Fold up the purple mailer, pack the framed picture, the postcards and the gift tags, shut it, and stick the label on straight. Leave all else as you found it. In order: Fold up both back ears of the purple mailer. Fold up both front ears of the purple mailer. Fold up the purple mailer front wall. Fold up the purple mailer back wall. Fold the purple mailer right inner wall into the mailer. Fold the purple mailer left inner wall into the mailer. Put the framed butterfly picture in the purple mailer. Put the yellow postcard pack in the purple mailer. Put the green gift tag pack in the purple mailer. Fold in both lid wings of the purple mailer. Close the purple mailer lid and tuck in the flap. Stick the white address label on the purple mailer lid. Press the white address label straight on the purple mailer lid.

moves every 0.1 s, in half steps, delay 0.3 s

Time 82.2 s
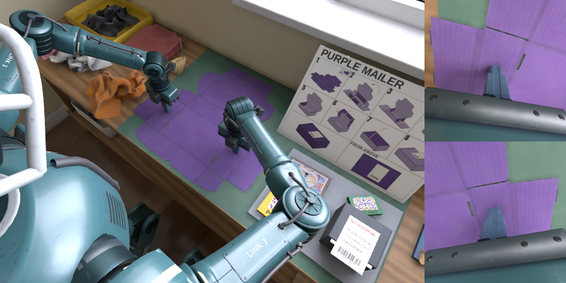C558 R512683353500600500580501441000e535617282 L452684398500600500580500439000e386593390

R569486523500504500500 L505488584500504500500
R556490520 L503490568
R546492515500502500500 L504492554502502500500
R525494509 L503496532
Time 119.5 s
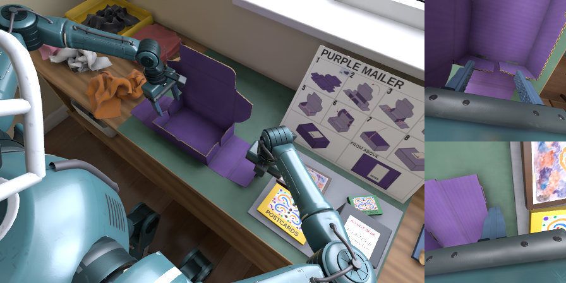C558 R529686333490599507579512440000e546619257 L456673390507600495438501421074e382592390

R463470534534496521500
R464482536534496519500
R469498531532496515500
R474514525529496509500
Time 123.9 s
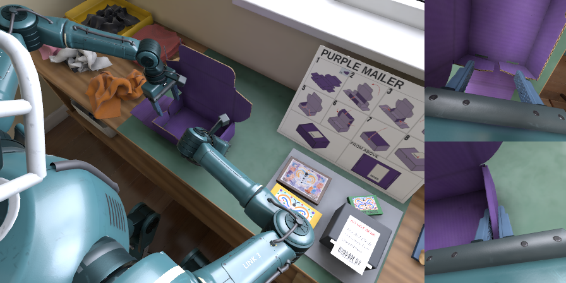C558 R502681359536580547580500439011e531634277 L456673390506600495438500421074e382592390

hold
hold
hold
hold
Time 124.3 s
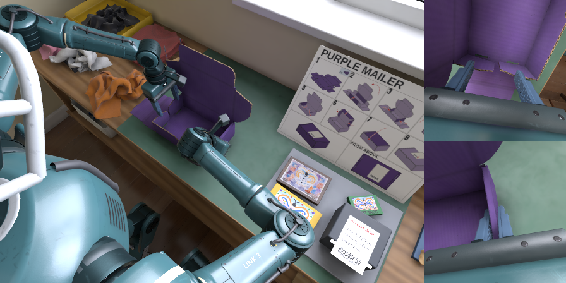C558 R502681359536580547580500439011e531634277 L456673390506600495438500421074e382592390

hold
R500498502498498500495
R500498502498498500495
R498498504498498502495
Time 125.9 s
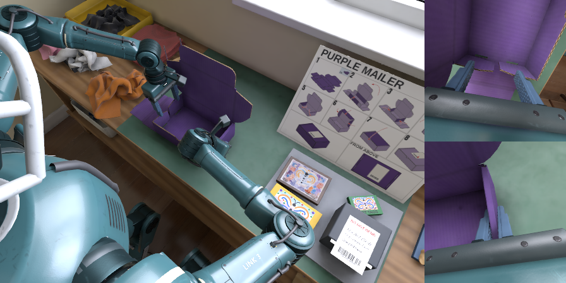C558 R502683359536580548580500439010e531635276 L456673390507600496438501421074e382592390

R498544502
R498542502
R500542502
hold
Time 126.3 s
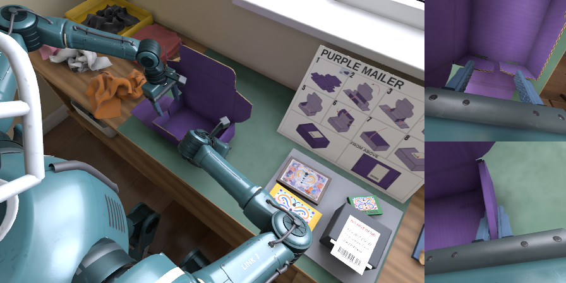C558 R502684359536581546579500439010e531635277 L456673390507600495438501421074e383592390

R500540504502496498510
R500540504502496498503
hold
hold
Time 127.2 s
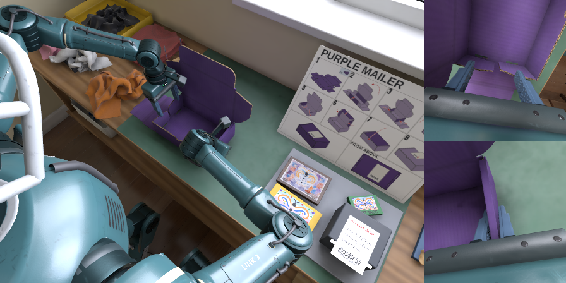C558 R501685359533582546580501440014e531635276 L456673390507600495438500421074e383592390

R500506504 L482464482498494500460
R502502504506500495500 L474474503500472502460
R506500501 L465492528503448506460e476490497
R517502490 L460502540503434508460e477492496
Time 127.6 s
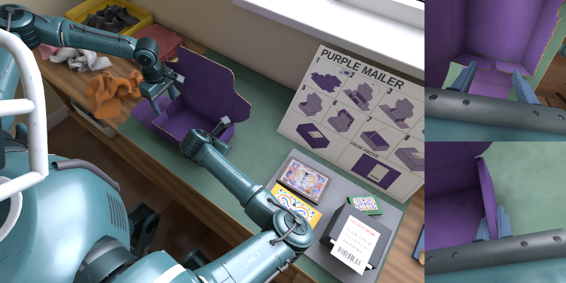C558 R502685359534583545580500440009e531635277 L454669388505600494439498421060e381591390

R532504477 L462502540503430506462e479496496
R539504468500502500500 L464508538503430506500e479498496
R543504467 L466512538503430506500
R537504472500502498500 L471518533502430504500
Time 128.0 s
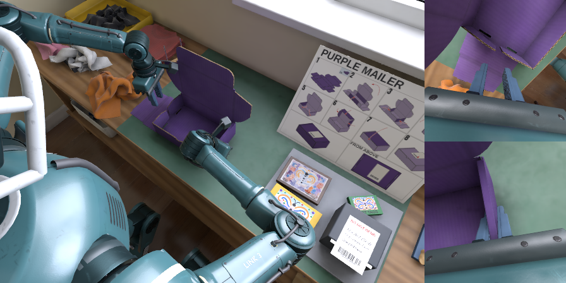C558 R504684357535581547580500440009e533634274 L446667394503600498480498402020e373589389

R530506477500502498500 L475522529500430502500
R519520486 L479526526500430500500
R509532493e495518488 L481530526500430500500e494508499
R506534495 L483532526500432500500e498508500
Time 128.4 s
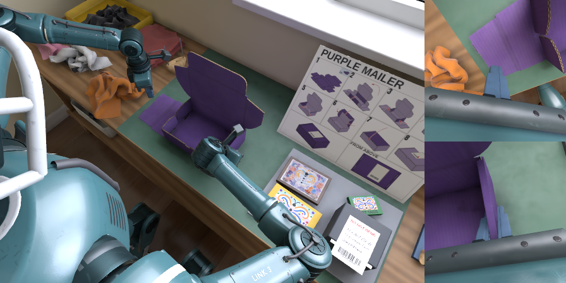C558 R511684351535581546579500439009e537633266 L440670401500600500530500405000e370590388

L485530526500436500500e498510500
R506530495 L490520515500460500500e498508500
L497508506500484500500
hold
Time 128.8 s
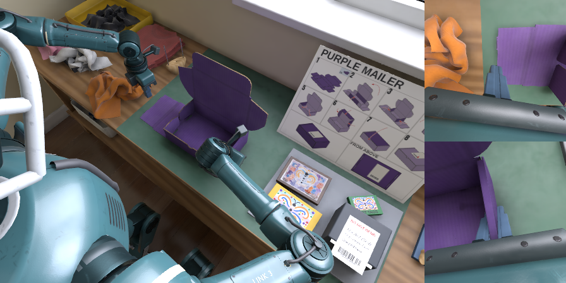C558 R512685351534583544579501439009e537634266 L436676407500600500572500431000e369592388

hold
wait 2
L502502500
hold
hold
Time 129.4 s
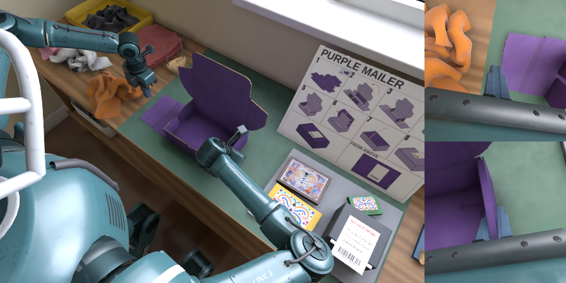C558 R512685351534583544579501439009e537633266 L435677407500600500577500436000e369592388

hold
L500526500500498500500
L496550500
L494556499500496502500
L496546498
L498534500500498500500
L500524500
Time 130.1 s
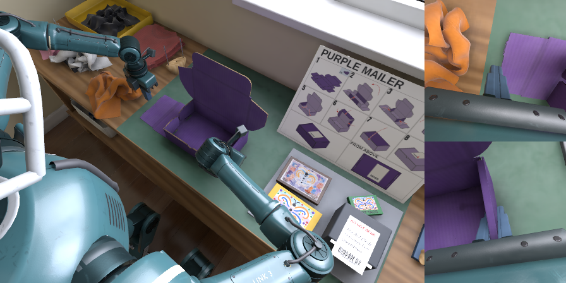C558 R512685351534583545579501439009e537633266 L435684407500600500577500437000e370595389

L508514497
L513508493
L517508488
L519506486
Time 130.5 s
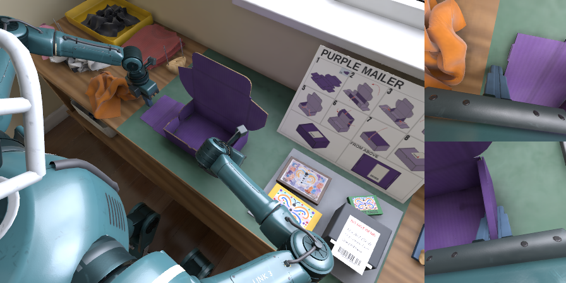C558 R512685351534583545579501439009e537633266 L434689407500600500578500438000e371597389

L515500488
Re497514490 L511490493500500500500e508488501
L513476491505500510500
L517466488514502519500
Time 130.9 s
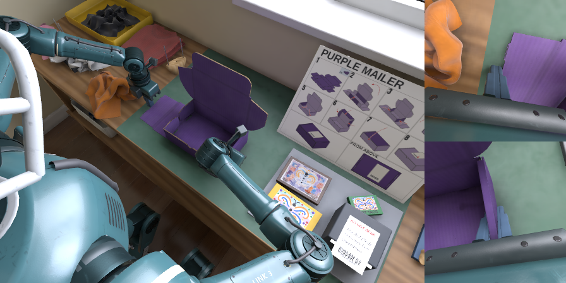C558 R512685351534583545579501439009e537633266 L435689406500600501578501438000e372597389

L521464486519502526500
L522462484521500528500
L528462479521500530500
L528468479517502524500
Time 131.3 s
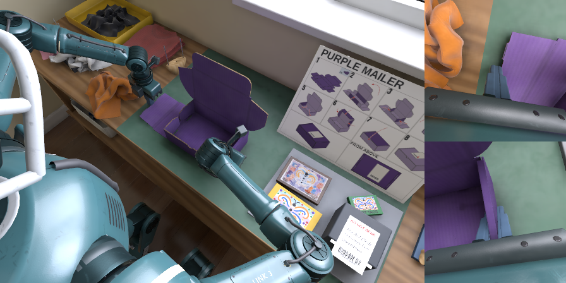C558 R512685351534583544579500438009e537634266 L436684405490599509578514439000e379593390

L506486495503502506500
L479506514486500483500
L468526523477500472500
L476540521477500470500e425524496
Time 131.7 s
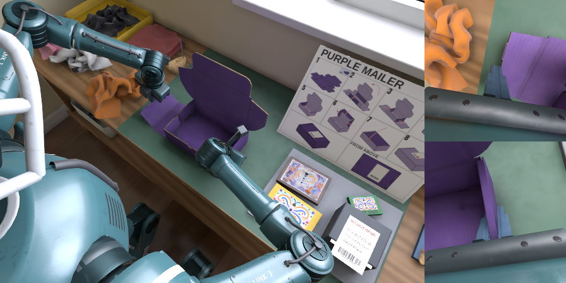C558 R512685351534583544579500438009e537634266 L440677402472593523573536442000e390589390

L487550513477500470500e443524494
L497550506477500470500
L506536499481500474500
L513516493484500478500
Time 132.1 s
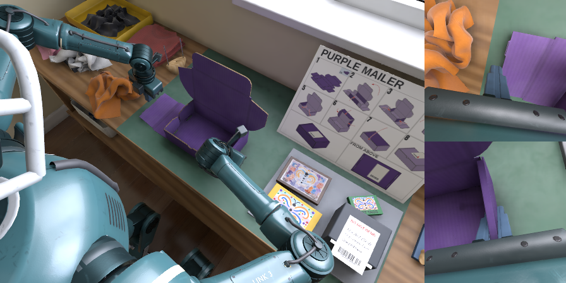C558 R512685351534583545579501439009e537634266 L435681406486598511577517439000e377592390

L517494488481500476500
L521474486479502472500
L527462485482502466500
L532464481486502461500
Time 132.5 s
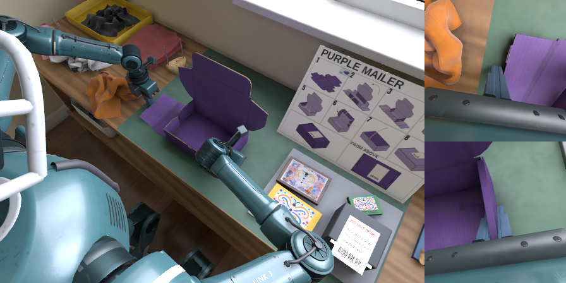C558 R512685351534583545579501439009e537634266 L436688405507600494578491438000e368598388

L538470476490502461500
L542480476492504463500
L538498478496506466500
L532514483499504470500
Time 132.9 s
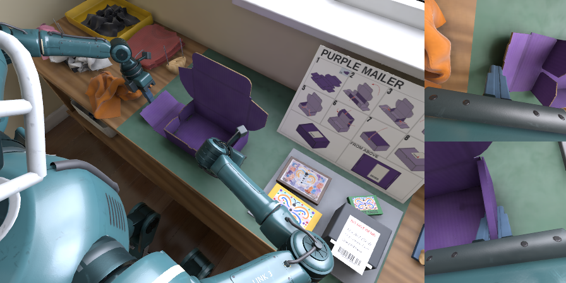C558 R512685351534583544579500438009e537634266 L440680402532593482572464440000e359600385

L523526490504502477500
L521528490506504483515e502512500
L521514490509504487500
L523500490511502491530
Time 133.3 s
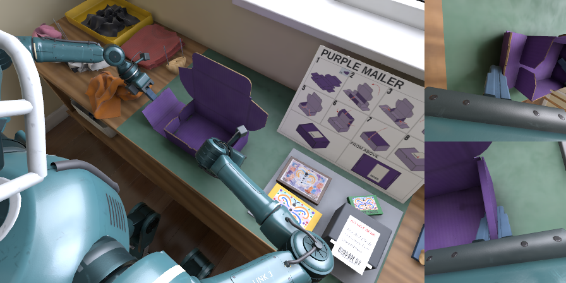C558 R512685351534583544579500438009e537634266 L447680399552583479561448440000e355604384

L521476494513500489500
L525466493515500488526
L529466493515500488500
L535466490515500488520
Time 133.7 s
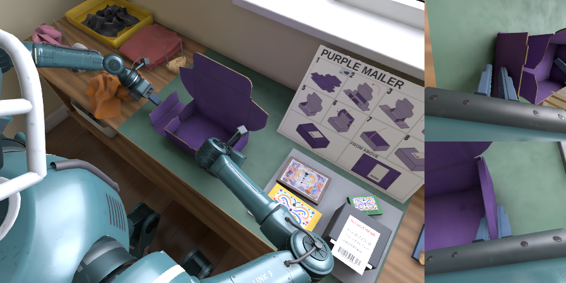C558 R512685351535583544578500438009e537634266 L450681397559579485555447435023e354603383

L541472488515500486500
L546480483517502486510
L552488480519500486500
L554494476519498490494
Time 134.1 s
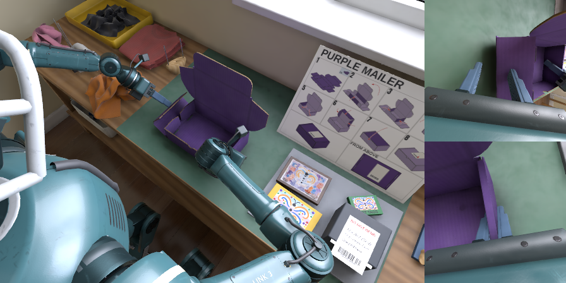C558 R512685351535583544578500438009e537634266 L456673395566575493550449430057e353602383

L549502469516494500500e531522511
L545508467515490508500e537538510
L533518472516484514500e541542510
L522528480518480520500
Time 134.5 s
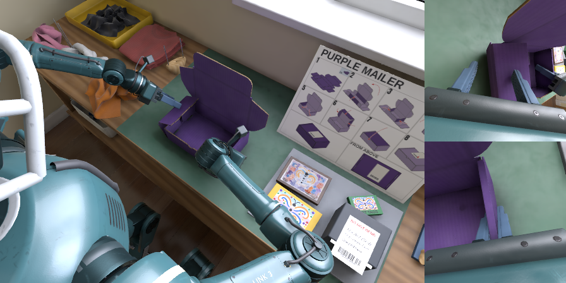C558 R512685351535583544578500438009e537634266 L465670391572569501545453424059e357601385

L511536487519476524493
L503540494519476526500
L496540496519476526494
L492540499519478524500
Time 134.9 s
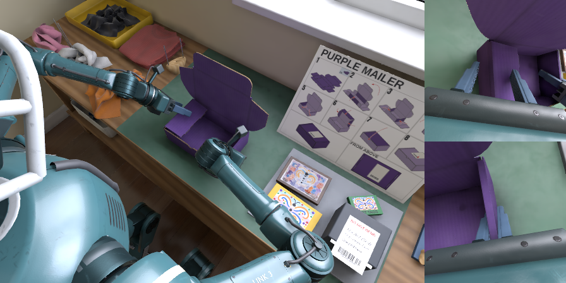C558 R512685351535583544578500438009e537634266 L472673384564575519558469425053e368610387

L490534501516482522494
L492526503514484519500
L492516505510488515486
L491508507
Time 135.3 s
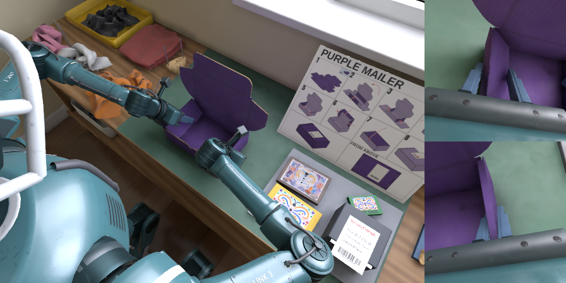C558 R512685351535583544579500438009e537634266 L471680383548580536572488432044e377615388

L489500511500498502479
L486496516
L489494513500500502490
L493494511500500502493
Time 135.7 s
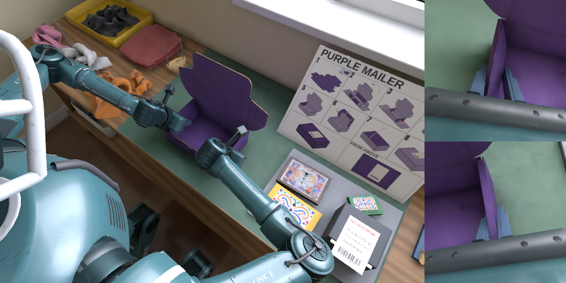C558 R512685351534583545579501439009e537634266 L470683383537581546578500437027e384617388

L495494511502498502493
L497496510502498502494
L497498510502500502494
L497498510502500500495
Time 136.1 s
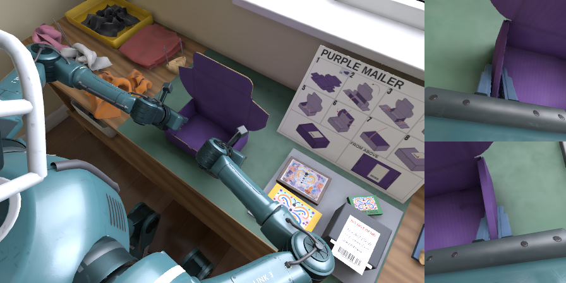C558 R512685351533583545579501439009e538634265 L468682384537581545578499437013e382616388

L499498510500500500495
hold
L499496508
hold
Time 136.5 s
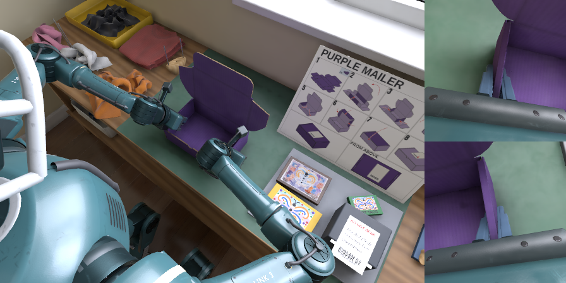C558 R512685351533583545579502439009e538634265 L468682384536581546578500438010e382616388

hold
hold
hold
hold
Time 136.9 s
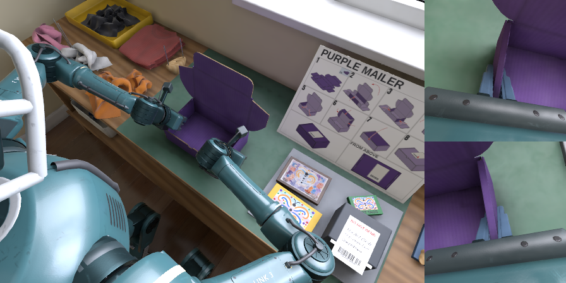C558 R512685351533583545579502439009e538634265 L468682384536581546579501438009e382616388

hold
L501506506498502498508e498494500
L504516504
L504522502
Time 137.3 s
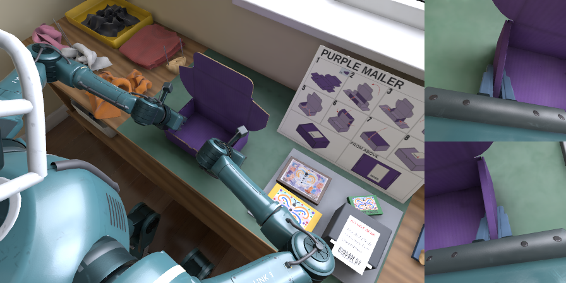C558 R512685351533583545579502439009e538634265 L468682384536581547579501438009e382616388

L502524502500500500500
L502530502
L502538500
L502542502
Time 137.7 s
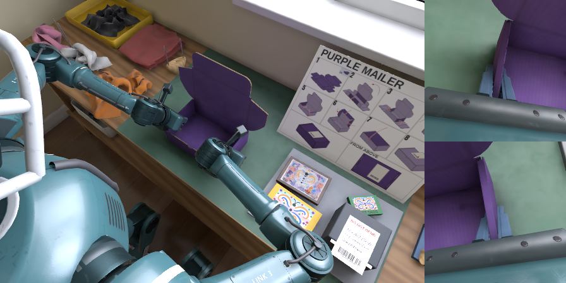C558 R512685351535583544579500438009e537634266 L468684384537581546578500438010e382616388

L502542502
L502542504
L504542504
L504542504
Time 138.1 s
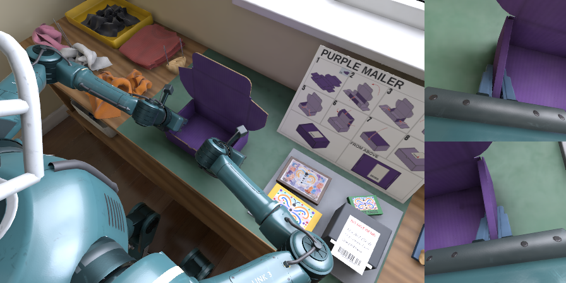C558 R512685351534583545579501438009e537634266 L468685384536582545579499438011e383617387

L504542504506502497510
L504542504506502497503
hold
hold
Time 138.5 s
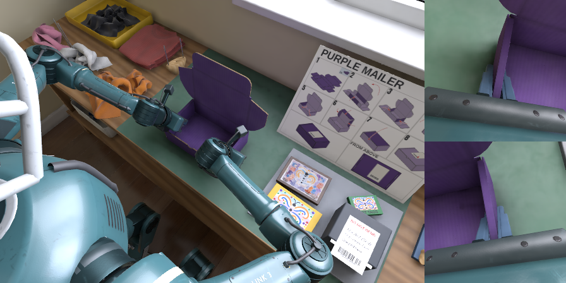C558 R512685351534583545579501438009e537634266 L468686384535582544579500438010e383617387

hold
hold
hold
R509512505504498496521 L503518506508498497517
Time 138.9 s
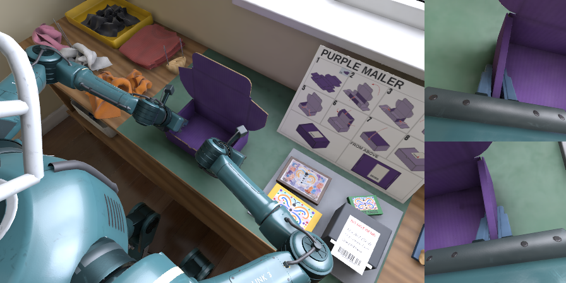C558 R512685351534583545579501438009e537634266 L468686384536583543578499437013e383617387

R513496511504494496500 L503498506
R513486511 L505488506e502494502
R507480507506498495500 L502480504
R500460502 L502460502
R502442500 L500440500502500498540
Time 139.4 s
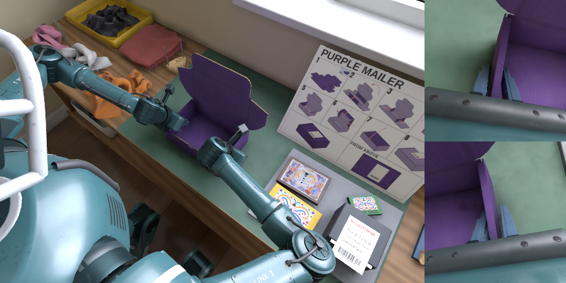C558 R514684352534583545580500440025e538633266 L468685384535583543578500438027e383617388

R507424489500504502500 L494420505496496496500
R515416472497512510500 L485416508485492494500
R532430442495530525500 L473430513467482487500e445458498
R547456415490546537540 L465454514448470483500
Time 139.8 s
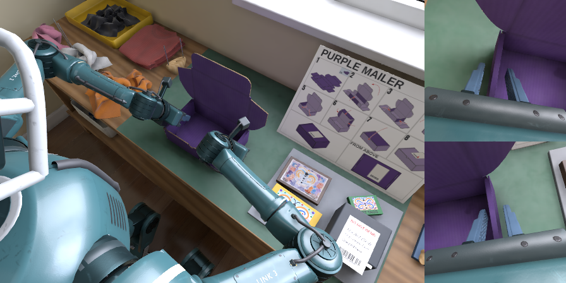C558 R514675352535581547580500440030e539630266 L468675384536582545578499438043e382613388

R560474405488554541540 L462466518438464480500
R569482412488558541540 L460468520436464481500
R582492435490562535540 L460468522438466480500
R594500460489568529540 L462468524435464479500
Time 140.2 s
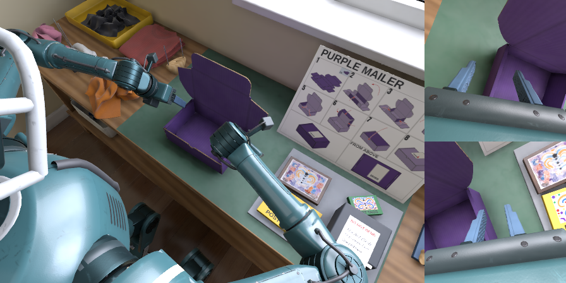C558 R523660336527591533558513419043e546622254 L461661388538589523587473460070e366605387

R598506478490570523540 L475472527436464481500
R601506483490570521540 L489478533436466487500
R603506483490568521500 L508484539435466493500
R599506484492566519500 L523490546433466497500
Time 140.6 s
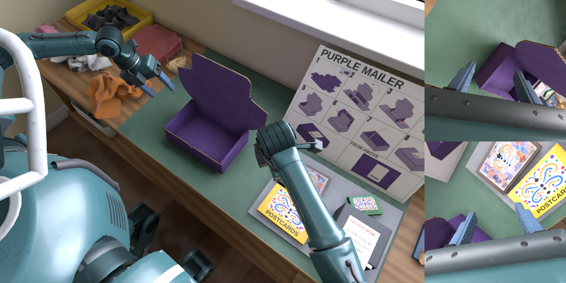C558 R541659326517597516511514402079e548620245 L454654393548587493588452502070e354604383

R587506487492560517500 L531494551432468499500e565514523
R575506490494552515500 L536494553434468499500
R561504492495542513500 L538492556434466499500
R547504491497532508500 L536494555436468501500
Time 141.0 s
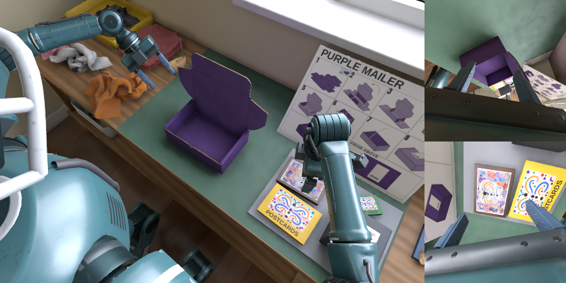C558 R560660322508600505467507406110e548618246 L457652402554578469582459540070e358606385

R526502497498518504500 L531494549444472500500
L526494541454476499500
L515498527474484501500
hold
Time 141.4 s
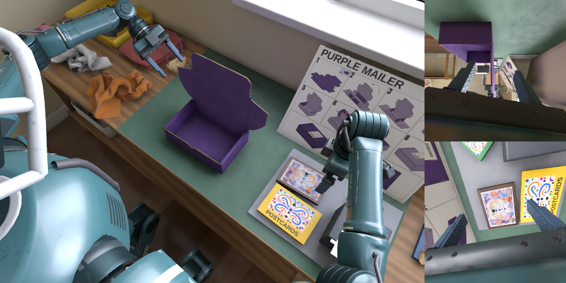C558 R572661320500600500441500419110e548617250 L465650414564556448567491573070e378611389

hold
L498500500500500500500
hold
hold
hold
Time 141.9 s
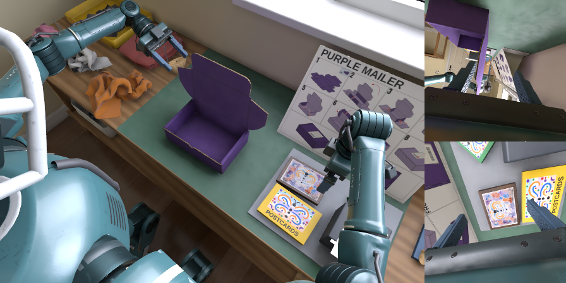C558 R572661321500600500441500419110e548617250 L467649417568550446562500578070e384612389

hold
R500500498 L500502500
R500498496 L498502500
hold
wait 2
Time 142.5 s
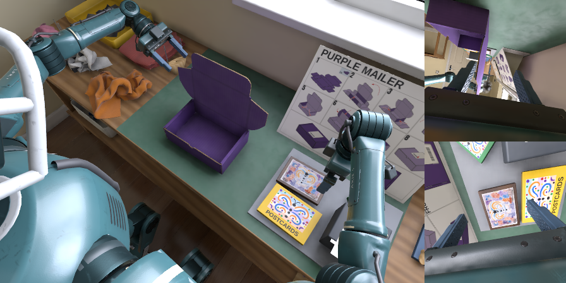C558 R572661320500600500441500419110e548617250 L467650417568550446562500578070e384612389

R496532502
R492564503
R490582501e490536499
R490580501e488538501
R492568503
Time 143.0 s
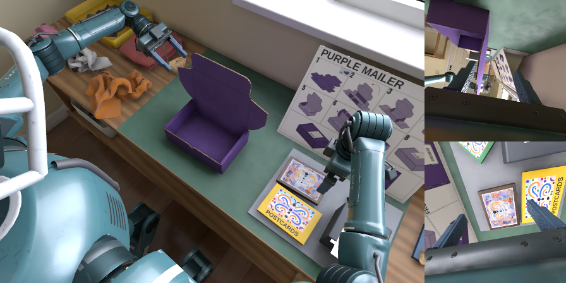C558 R571665320500600500441500419110e548619250 L467650417568550446562500578070e383612389

R498554502
R500540500
R500532498
R500518500
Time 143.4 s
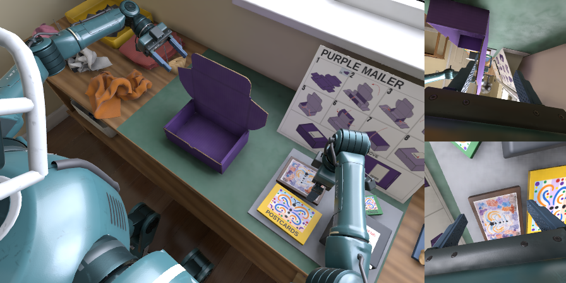C558 R570681321500600500441500419110e545626250 L467650417568550446562500578070e383612389

hold
R500500502500500500460
R500500500500500500460
R500500500500500498460
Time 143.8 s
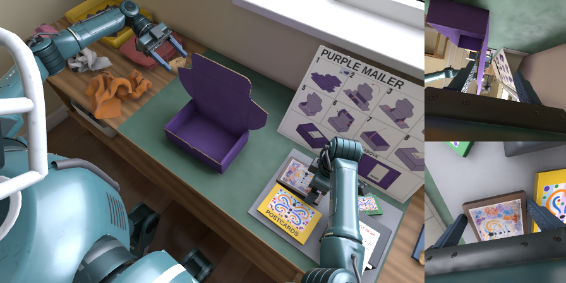C558 R570686320500600500441500419110e545627250 L467650417568550446562500578070e383612389

R500500500500500498460
R500500500500500500490
R500500500500500500490
R500498500500500500490
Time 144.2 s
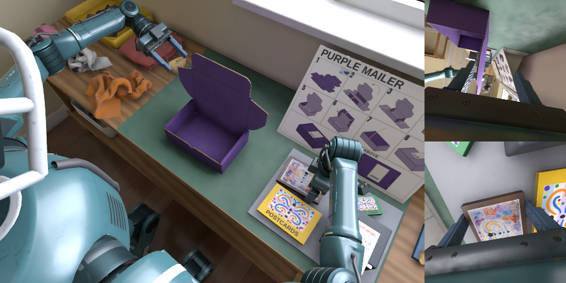C558 R570686321500600500441500419100e545627250 L467650417568550446562500578070e383612389

R500486500
R500470500
R500460502
R500460500
R500464500
